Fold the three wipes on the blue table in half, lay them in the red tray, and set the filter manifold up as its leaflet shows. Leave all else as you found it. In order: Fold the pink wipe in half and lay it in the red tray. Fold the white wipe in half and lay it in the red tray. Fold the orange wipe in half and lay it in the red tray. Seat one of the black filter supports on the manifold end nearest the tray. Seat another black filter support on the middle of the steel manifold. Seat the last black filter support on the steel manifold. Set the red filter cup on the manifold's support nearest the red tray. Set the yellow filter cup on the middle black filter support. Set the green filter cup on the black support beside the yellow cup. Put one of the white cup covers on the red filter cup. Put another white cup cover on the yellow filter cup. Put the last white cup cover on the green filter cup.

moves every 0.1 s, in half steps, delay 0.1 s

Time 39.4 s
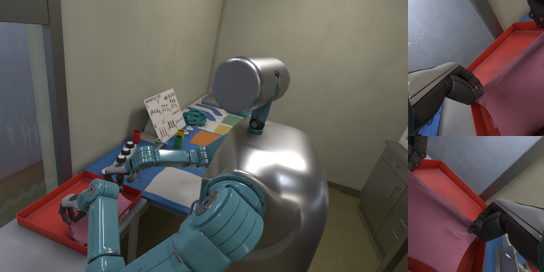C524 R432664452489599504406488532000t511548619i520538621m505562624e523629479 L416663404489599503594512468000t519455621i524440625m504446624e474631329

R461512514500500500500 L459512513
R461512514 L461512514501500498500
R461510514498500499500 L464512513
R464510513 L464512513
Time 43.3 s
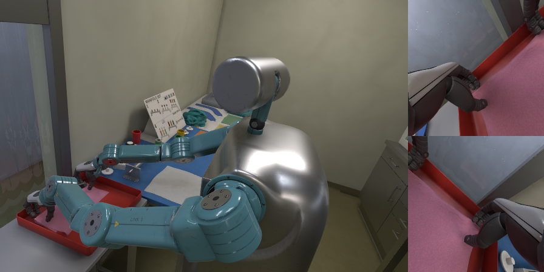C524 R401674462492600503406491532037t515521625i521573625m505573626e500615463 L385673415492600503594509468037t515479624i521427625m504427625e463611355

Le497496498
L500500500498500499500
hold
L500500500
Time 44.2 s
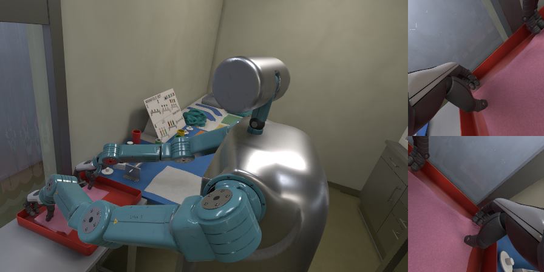C524 R402672462491600503406491532043t515518625i521576625m504576626e500615465 L386672415492600503594508468043t515482624i521424625m504423625e462611353

R513466495 L513466495
R519466494e514504529 L519466494
R525468493 L526468491
R531470490 L533470489500500500500
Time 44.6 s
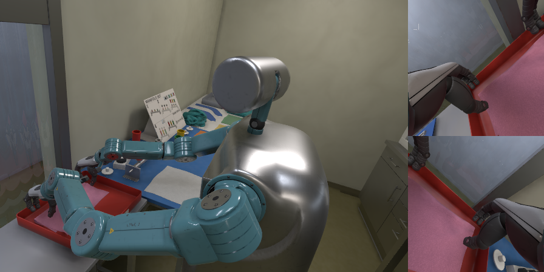C524 R405665461491600503406491532047t515516625i521578625m504577626e504617470 L389665413492600503594509468046t515484624i521422625m504422625e461614346

R538472488 L538474485
R542478486 L542478486
R542484486 L542484486
R539490486 L539490486
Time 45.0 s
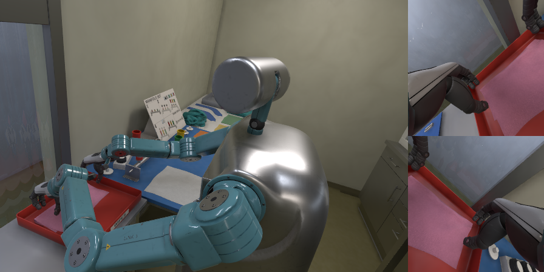C524 R413660458491600503406491532047t515516625i521578625m504578626e510620475 L397659411491600503594509468046t515484624i521422625m504422625e463619338

R533494489 L533494489
R519498494 L519498494
R507500497
hold
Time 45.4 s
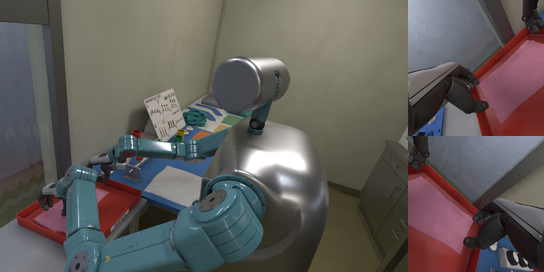C524 R419658456491600503406491532047t515516625i521578625m504578626e513622477 L402658409491600503594509468046t515484624i521422625m504422625e464621334

hold
hold
R500508503500498497500t500507500i500495500m500494500 L507508500t500494500i500504500m500505500
R501518506498498496500 L512516501500498497500
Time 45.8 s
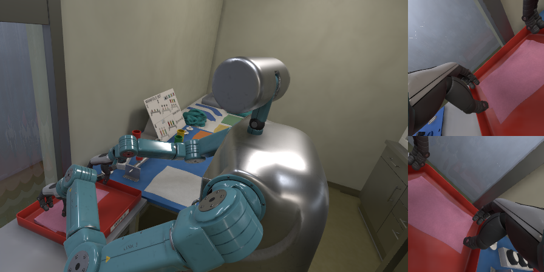C524 R419659456492600503406492532045t515517625i521577625m504577626e512622477 L403659409492600503594509468045t515483624i521423625m504423625e464621334

R504526508499496494500i500495500m500494500 L516526502499496494500t500494500i500505500m500505500
R506532509497494493500t500503499m500499499 L516530502497494493500t500496500i500504500m500505500
R504536508497494493500t501513497i500492498m500495498 L514536500497494493500i500504500
R503538507497496493500t500503499i500498499m500498499 L513538499497494493500t501494499i500504500
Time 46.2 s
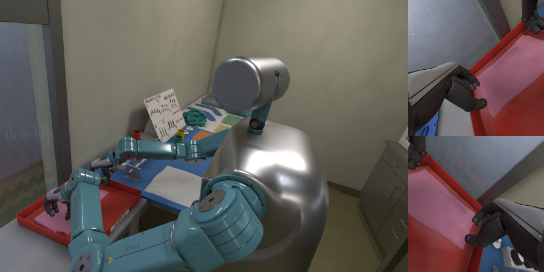C524 R420665458497600501404496529031t516525624i521571625m505571625e513622477 L406665409496600501596504471032t515477624i521429625m504430625e466623336

R502538501499496494500t501512497i500491498m500495499 L510536500499496494500t500499500i500501500
R502534501t499494501i500502501m500501501 L507534500498498496500t500493499i500504499m500503499
R503528500 L503530500t500502500i500500501m500499500
R503524500t499492502 L501526498i500500501m500499500
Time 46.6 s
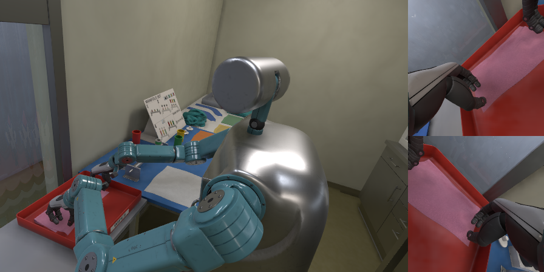C524 R420672459499600501404499527026t515527623i521568625m505569625e514624475 L408672409499600500596501473025t515472624i521432625m504432625e468625338

L501514498t500504501e500500497
R500504500
R498500499500498500500
L500500500
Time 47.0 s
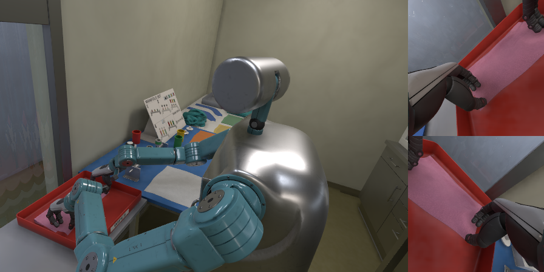C524 R420674458499600501404499527031t515523624i521570625m505570625e514624475 L408674409499600500596501473030t515476625i521431626m504431625e468625337

hold
L500502500
R500502500500500503500 L500504500502500501500
R500504500 L500506500502500504500
R502508501501500506500 L500506500501500506500
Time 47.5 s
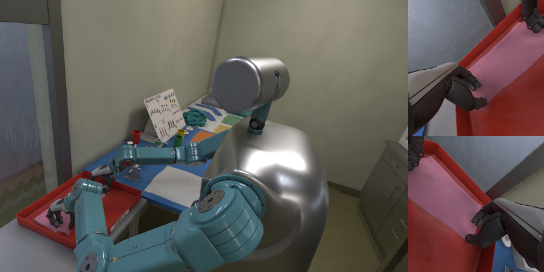C524 R420675458498600501403498526031t515523624i521570625m505570625e514624475 L408675409499600501596502473030t515476625i521431626m504431625e468625337

R500508500 L500506500501500506500
R500508500502500504500 L500506500502500504500i500500499
hold
hold
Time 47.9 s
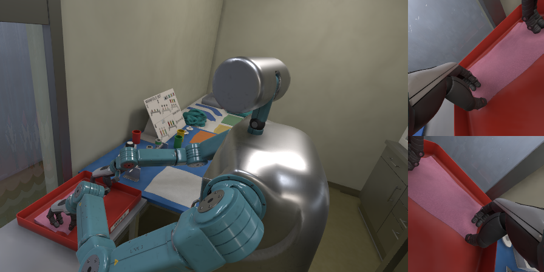C524 R420675458495600502404495526031t515523624i521570625m505570625e515625475 L408675409495600502596505473030t515476625i521431625m504431625e469626336

L500508500
L500508500499498502500
hold
L500508497500500500500
